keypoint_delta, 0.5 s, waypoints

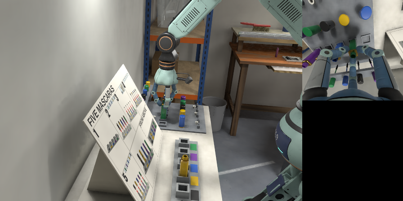R 73 488 1071, 0 100 1, -79 0 -62, 19, tips 0 -18 146, 16 9 146, -14 9 146. Base. Camera 559, 2 41 91, 100 -4 0

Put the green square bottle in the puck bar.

R516449442487500490511500509t500516492i481488489m519488488 B500500500
